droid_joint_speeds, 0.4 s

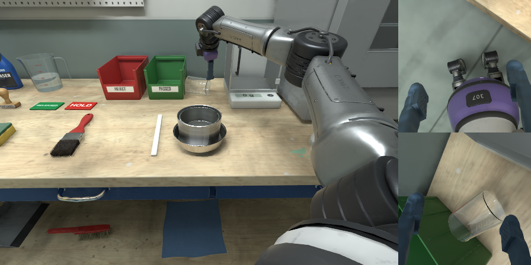R joints 112 58 -108 56 -109 68 -56, 640 -662 128, 46 -45 -76, -67 38 -63, 97. L joints 146 -2 -120 61 -28 98 -129, 445 -9 296, 0 0 -100, 0 -100 0, 100. Torso joints 118. Camera 102 -63 346, 58 -59 -56, -72 -70 0

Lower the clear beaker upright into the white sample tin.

[-0.07, 0.00, 0.12, -0.12, 0.23, 0.09, 0.40, 0.07, 0.00, 0.00, 0.00, 0.00, 0.00, 0.00, 0.00, 0.00, 0.000]
